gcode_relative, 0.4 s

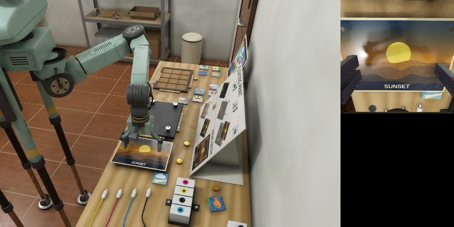R 553 -214 49, 0 0 -100, 96 -28 0, 120. Base. Camera 589 -902 757, 8 78 -62, 100 -9 1

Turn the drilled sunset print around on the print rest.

G91 G1 X-0.3 Y0.1 Z-20.5 A0.1 B0.0 C-2.0 S119.6
